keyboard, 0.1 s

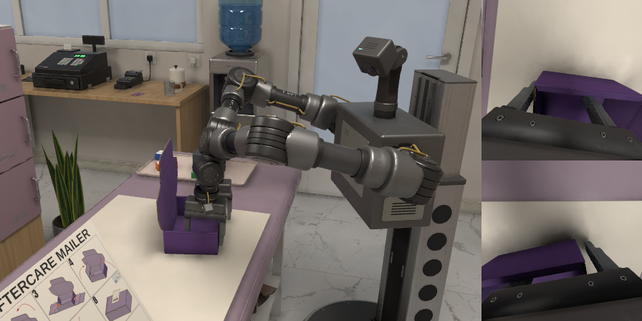R -79 717 1385, 0 100 4, 100 0 -3, 87. L -96 695 1198, -5 100 -2, -99 -5 10, 86. Base. Camera 736, 0 36 93, 100 -1 0

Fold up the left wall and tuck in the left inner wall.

R> s1 x1 L> w4
